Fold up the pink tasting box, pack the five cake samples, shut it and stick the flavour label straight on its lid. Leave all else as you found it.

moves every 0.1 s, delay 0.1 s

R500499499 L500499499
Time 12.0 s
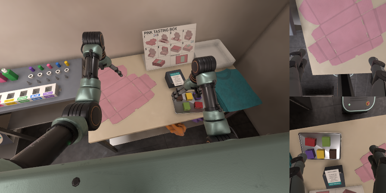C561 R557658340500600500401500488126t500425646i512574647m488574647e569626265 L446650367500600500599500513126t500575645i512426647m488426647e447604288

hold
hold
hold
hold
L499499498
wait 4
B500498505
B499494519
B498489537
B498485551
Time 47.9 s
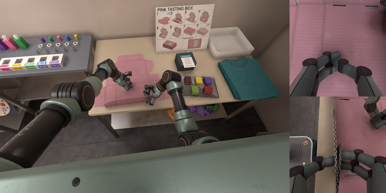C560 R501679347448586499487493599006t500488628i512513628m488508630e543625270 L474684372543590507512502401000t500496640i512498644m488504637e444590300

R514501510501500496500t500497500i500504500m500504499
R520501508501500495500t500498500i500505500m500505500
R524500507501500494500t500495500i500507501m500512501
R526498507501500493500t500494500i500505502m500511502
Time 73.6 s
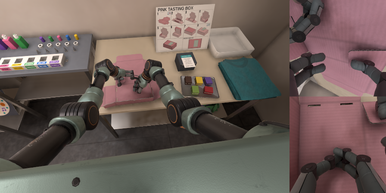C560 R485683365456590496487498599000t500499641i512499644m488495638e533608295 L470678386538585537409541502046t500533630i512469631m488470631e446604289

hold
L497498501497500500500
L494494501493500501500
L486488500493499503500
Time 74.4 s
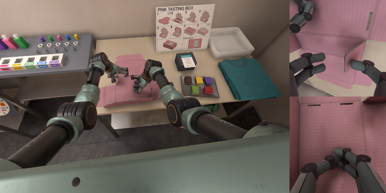C560 R485683365457590496487498599000t500499641i512499644m488495638e533608295 L459672385528591531405531496045t500532630i512469631m488470631e444604290

L475509503499496514500
L482514507500496513500
L488515510501496512500
L494512508501498509500
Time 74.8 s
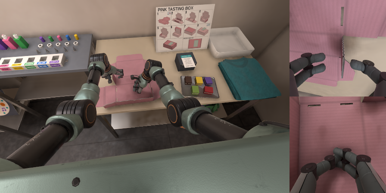C560 R485683365457590496487498599000t500499641i512499644m488495638e533608295 L449676387508595531401512490045t500532630i512469631m488470631e443603291

hold
hold
hold
hold
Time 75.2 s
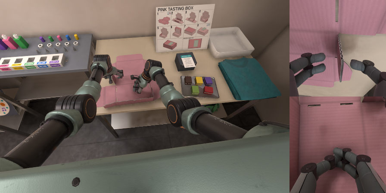C560 R485683365456590496487498599000t500499641i512499644m488495638e533608295 L447678388503595532401507489045t500532630i512469631m488470631e444599294

hold
L501501501
L501502502
L501501502
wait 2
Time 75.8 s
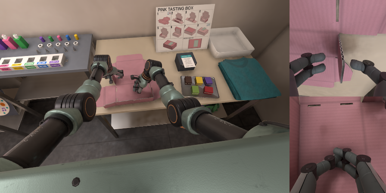C560 R485683365456590496487498599000t500499641i512499644m488495638e533608295 L448679388503595532401507489045t500532630i512469631m488470631e444598295

Lt500497500i500502500m500502500
Lt500493500i500505500m500505500
hold
Li500505500m500505500
Lt500497500i500505500m500505500
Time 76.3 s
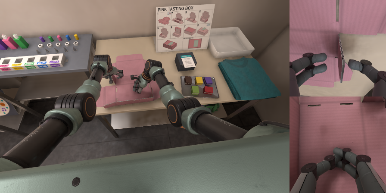C560 R485683365456590496487498599000t500499641i512499644m488495638e533608295 L448679388503595532401507489037t500527630i512473631m488473631e444598294

Li500505500m500505500
Lt500498500i500505500m500505500
Lt500497499i500505500m500505500
Li500505500m500505500
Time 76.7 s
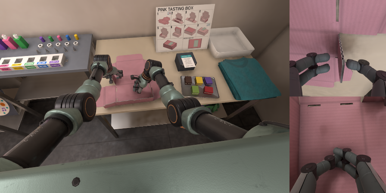C560 R485683365456590496487498599000t500499641i512499644m488495638e533608295 L448679388503595532401507489029t500524630i512478631m488479631e444598294

Lt500497500i500505500m500505500
Lt500497500i500505500m500505500
Lt500496500i500505500m500505500
Lt500496500i500505500m500505500
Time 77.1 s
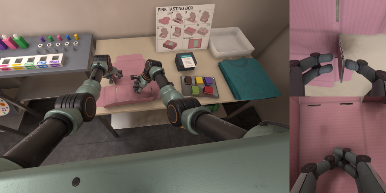C560 R485683365456590496487498599000t500499641i512499644m488495638e533608295 L448679388503595532401507489020t500521630i512484631m488484631e444598294

Lt500496500i500505500m500505500
Lt500496500i500505500m500505500
Lt500496500i500505500m500505500
Lt500495500i500505500m500505500
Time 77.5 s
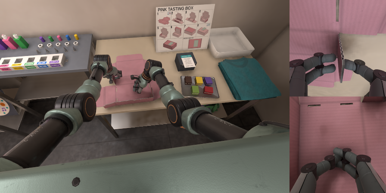C560 R485683365456590496487498599000t500499641i512499644m488495638e533608295 L448679388503595532401507489011t500517630i512489631m488489631e444598294

Lt500495500i500505500m500505500
Lt500495500
Lt500500499i500501499m500500499
Lt500497497i500503498m500502498
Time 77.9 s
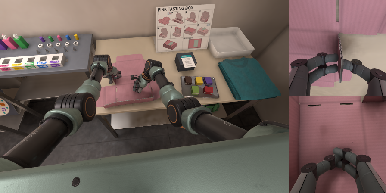C560 R485683365456590496487498599000t500499641i512499644m488495638e533608295 L448679388503595532401507489000t500511630i512494631m488495631e444598295

Lt500494495i500506496m500505496
Lt500491494i500507495m500507496
Lt500492495m500506497
Li500507496m500506497
hold
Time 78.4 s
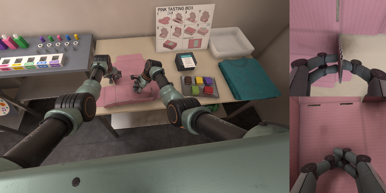C560 R485683365456590496487498599000t500499641i512499644m488495638e533608295 L448679388503595532401507489000t500511629i512495630m488495630e444598294

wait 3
L500499500
hold
hold
L501498496502501500500
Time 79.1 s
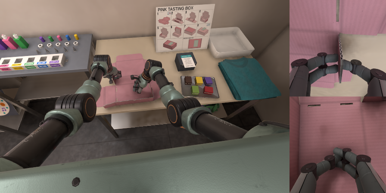C560 R485683365456590496487498599000t500499641i512499644m488495638e533608295 L448679388503595532401507489000t500511629i512495630m488495630e444599294

L501495490503501500500
L502494486503501500500
L503495485
L503495485t500492495i500508495m500507497
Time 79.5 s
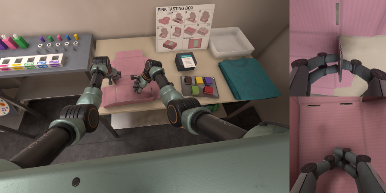C560 R485683365456590496487498599000t500499641i512499644m488494638e533608295 L448677385504593536401507490000t500511629i512495631m488496630e446607286

L503496485499500499500
L503497485
Rm500490498 L503499484499501499500
L503501484
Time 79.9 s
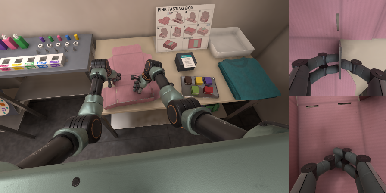C560 R485683364456590496487498599000t500499641i512499644m488494638e533609295 L448675380504593536401508490000t500511630i512495630m488496630e447613280

L504503483499500499500
L504505483
L503508483498500498500
L502511484495501498500
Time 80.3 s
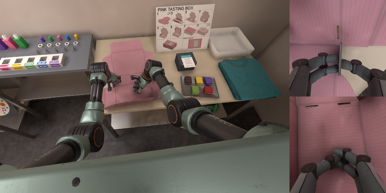C560 R485683365456590496487498599000t500499641i512499644m488493638e533608295 L449674374505593537401509491000t500511629i512496630m488496630e449617274

L502513486492501498500
L502515487493500498500
L502517488
hold
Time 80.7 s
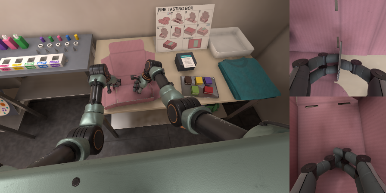C560 R485683365456590496487498599000t500499641i512499644m488493638e533608295 L450676370508595532401511492000t500511629i512496630m488495630e448618273

L501511495
hold
hold
hold
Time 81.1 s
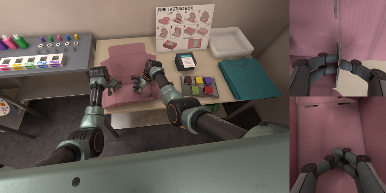C560 R485683365456590496487498599000t500499641i512499644m488493638e533608296 L450678368508595531401511491000t500510628i512496630m488495630e448619271

L501510496
L501511494
L502512492
L502511492
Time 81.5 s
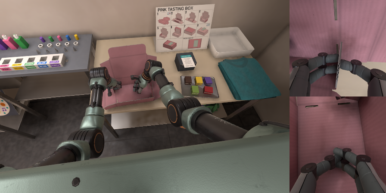C560 R485683365456590496487498599000t500499641i512499644m488493638e533608296 L450679367508595531401511491000t500511628i512496630m488495630e449619270

L501509494
hold
hold
hold
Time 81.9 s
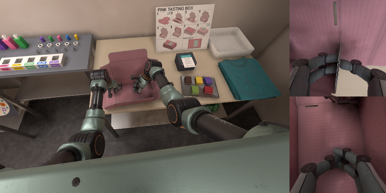C560 R485683365456590496487498599000t500499641i512499644m488493638e533608295 L451680365508595531401511491000t500511629i512496631m488495630e449620269

L500508497
L500511497t500492496i500508494
L500512498
L500511499
hold
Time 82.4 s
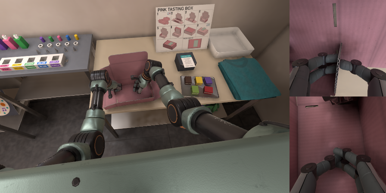C560 R484683365456590496487498599000t500499641i512499644m488493638e533608296 L451681365508595531401511491000t500510628i512495630m488494630e449620269

hold
R506506491t500514491i500488493m500495500 L500511499
R509490490t500494500i500508500m500515506 L500512499t500493498
R512472492498499500500t500474504i500525502m500530507 L500512498498500499500
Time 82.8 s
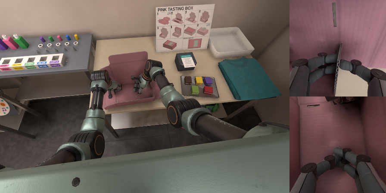C560 R486683363457590495487500599000t500499641i512499644m488495641e533609294 L451682365508595531401511491000t500510628i512495629m488494630e449620268

R515455497500497501500t500468504i500531503m500536506 Lt500491496i500507497
R520452497501494501500
R524455496503490501500t500479501i500521501m500525502 L500510497
R528463497507483501500 L500511497
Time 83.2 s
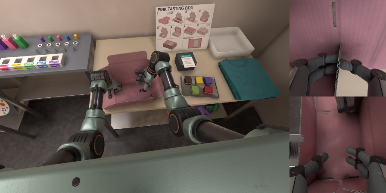C560 R493665361457590493481498598041t500469645i512528647m488527647e535614288 L450682365509595530401512491000t500511628i512496629m488495630e449620268

R532470496511476502500
R535478497515470503500 L501512497
R536484498517466503500m500501500
R535489501518464503500
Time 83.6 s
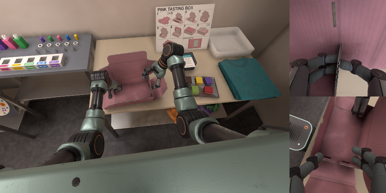C560 R507654360456590494448480583060t500461645i512537647m488538647e542617287 L450683365508595530401511492000t500511628i512495629m488495630e449620268

R531492503518465503500 L500512497
R528496505518465503500
R527500507519465502500
R525503509519465503500
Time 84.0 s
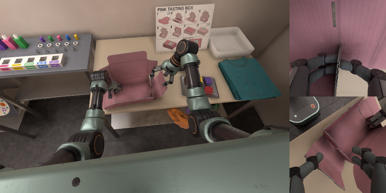C560 R520651361455589496417460538060t500461645i512537647m488538647e553618287 L450683365508595530401511492000t500510628i512495629m488495630e448620268

R522506508516468504500
R517518506509477508500
R510528503501488511500
R505522501498495509500
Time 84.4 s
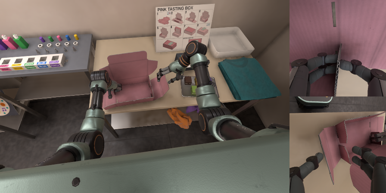C560 R528656364449586493414449497060t500461645i512537647m488538647e562617289 L450683365508595530401511492000t500510628i512495629m488495630e448620268

R501508500 L500512497
R499501500
hold
R497500501
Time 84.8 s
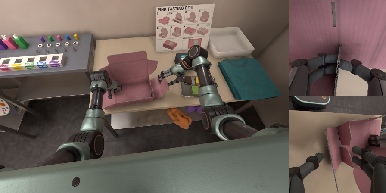C560 R529660364444583491417444495060t500461645i512537647m488538647e565616290 L450683365508595530401511492000t500510628i512495629m488495630e448620268

R489497502
R479493503
R474492503500499500500
R473492501
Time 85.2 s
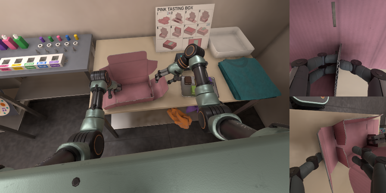C560 R523658364444583491417444495060t500461645i512537647m488538647e562616291 L450683365508595530401511492000t500510628i512495629m488495630e448620268

R473493498 L501512497
R474494497
R474495496
R474495496
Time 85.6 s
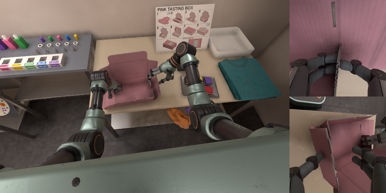C560 R513655364444583490417444495060t500461645i512537647m488538647e554616291 L450683365508595530401511492000t500510628i512495629m488495630e448620268

R474497496500500501500
R476500496
R477502496
R476503496
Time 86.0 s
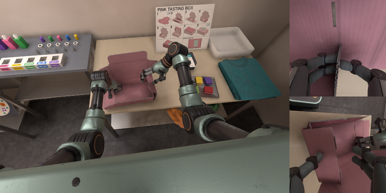C560 R502654362444582490418443495060t500460645i512537647m488538647e547616290 L450683365508595530401511492000t500510627i512495629m488495630e448620268

R477504496t500501501
R479506497
R483510497t500502501
R487513498t500502500
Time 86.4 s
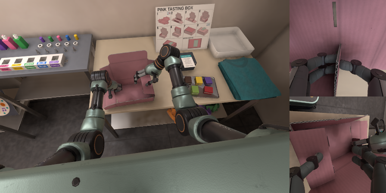C560 R494656360444582490418443495060t500461646i512537647m488538647e541615289 L450683365508595530401511491000t500510627i512495629m488495630e448620268

R490515498 L500512497
R493512499
R501498501t500499500
R510483503t500498500
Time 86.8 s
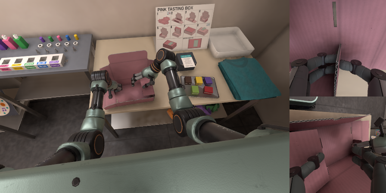C560 R490661360444582490418443495057t500463646i512537647m488538647e538615288 L450683365508595530401511491000t500510627i512495629m488495630e448620269

R520477505
R526479505t500497500
R534485506
R540490508
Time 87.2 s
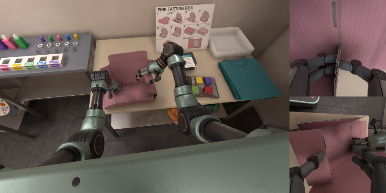C560 R500652361444582491418443495059t500461646i512537647m488538647e543616289 L450683365508595530401512491000t500510627i512495629m488495630e448620269

R544496509
R545500509
R546505507500499500500
R546509506501497501500t500501500
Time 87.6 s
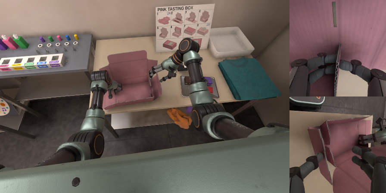C560 R518651364444582490418443495060t500460646i512537647m488538647e556615292 L450683365508595530401511491000t500510627i512495629m488495630e448620268

R545514505503495502500
R542516504504495502500
R526511502503496501500
R509504501
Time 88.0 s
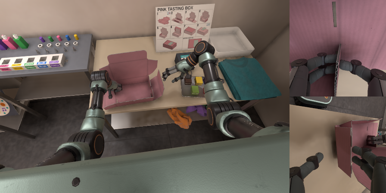C560 R537657366442581490420441487060t500461646i512537647m488538647e569613293 L450683365508595530401511491000t500510627i512495629m488495630e448620268

hold
L499512496
hold
hold
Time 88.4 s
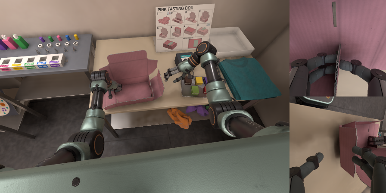C560 R537657366442581490420441486060t500461646i512537647m488538647e571612293 L450683365508595530401512491000t500510627i512495629m488495630e448620268

R498500501
hold
R498500501
hold
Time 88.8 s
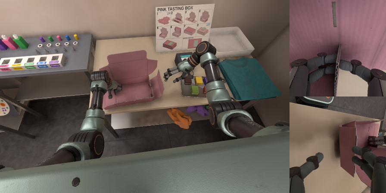C560 R537657366442581490420441486060t500461646i512537647m488538647e571612293 L450683365508595530401512491000t500510627i512495629m488495630e448620268

hold
Rt500497500i500490500m500492500
Ri500490503m500486501
Ri500480496m500486501
Ri500480495m500486500
Ri500480494m500489499
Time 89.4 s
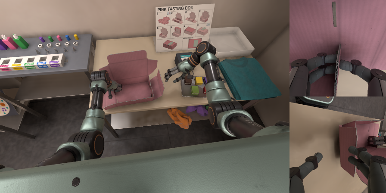C560 R537657367442581490420441486052t500459646i512528648m488527648e571612293 L450683365508595530401512491000t500510627i512495629m488495630e448620268

Ri500481492
Ri500482491
Ri500483490
Ri500484489
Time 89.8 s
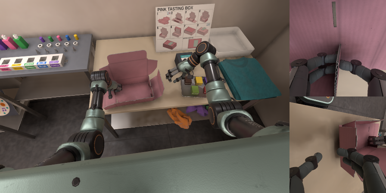C560 R537657366442581490420441486035t500458646i512503639m488517647e571612293 L450683365508595530401512491000t500510627i512495629m488495630e448620268

Ri500485488
Ri500486487
Ri500489488
R498502500i500493490
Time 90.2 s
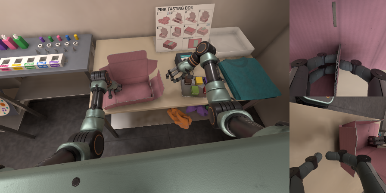C560 R537657366442581490420441486026t500458646i512485625m488517647e571612293 L450683365508595530401512491000t500510627i512495629m488495630e448620268

R498513500499500503500i500496491
R498525500498500507500i500498493
R498530500498500509500i500499493
R495528500499500510500i500499493 L500512496
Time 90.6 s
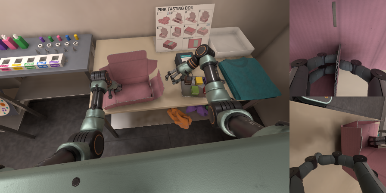C560 R537662366439578489423438487022t500458646i512478613m488517647e571612294 L450683365508595530401512491000t500510627i512495629m488495630e448620268

R489519499498500512500i500500493
R482512497497500514500t500501500i500500494
R478504497498501514500t500502499i500500493
R477500496498501513500t500504499i500501494
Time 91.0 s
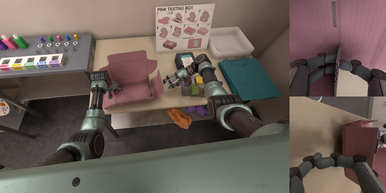C560 R532671366426565486436424489022t500458646i512477605m488517647e569608299 L450683365508595530401511491000t500510627i512495629m488495630e448620268

R479497496498500510500t500504498i500501494
R479494497499500507500t500504498
R480491497499500504500t500504498
R482489496500500502500t500504498
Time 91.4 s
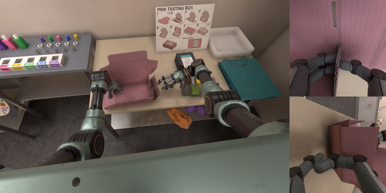C560 R523670364416553485448415491017t500463644i512478598m488516646e566607301 L450683365508595530401511491000t500510627i512495629m488495630e448620268

R483488497500500501500t500503498
R483491497 L500512496
R482494497500500498500t500501499m500502501
R481497496501500497500
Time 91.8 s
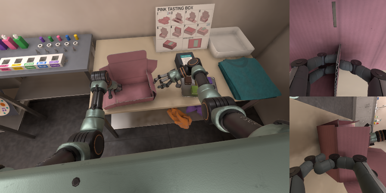C560 R517665363415551485450414491013t500467641i512478598m488516646e564611296 L450683365508595530401511491000t500510627i512495629m488495630e448620268

R481499497501500496500 L500512496
R482500497501500494500m500502501
R485503497502500488500
R487506497502500484500m500502500 L500512496
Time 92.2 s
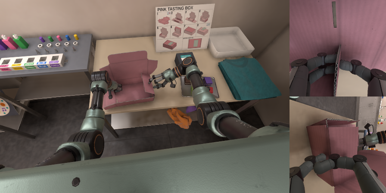C560 R510665362419556486445417490013t500467641i512478598m488516647e560614293 L450684365508595530401511491000t500510627i512495629m488495630e448620268

R492505498502500488500t500501499
Rt500502498m500500499
Rm500499500
Rm500497500 L500512496
